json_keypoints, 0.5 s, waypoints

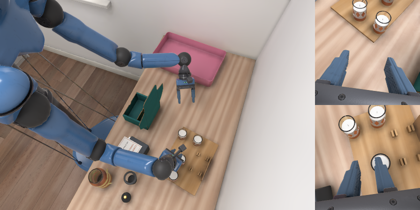R 523 -300 135, 34 42 -84, 73 -69 -5, 28. L 625 -13 131, -3 -69 -72, -100 8 -4, 66. Base. Camera 460 -532 1123, 0 46 -89, 99 -12 -6
{"right": {"points": [482.6, -350.1, 236.8, 505.6, -283.7, 136.6, 540.6, -316.7, 134.3]}, "left": {"points": [628.1, 69.9, 217.3, 582.1, -9.8, 129.1, 667.7, -16.9, 132.7]}, "base": [0.0, 0.0, 0.000]}

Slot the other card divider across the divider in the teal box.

{"right": {"points": [482.7, -350.1, 236.8, 505.7, -283.7, 136.5, 540.6, -316.8, 134.2]}, "left": {"points": [628.6, 69.6, 217.0, 582.6, -10.1, 128.8, 668.2, -17.2, 132.4]}, "base": [35.7, -21.6, -0.004]}
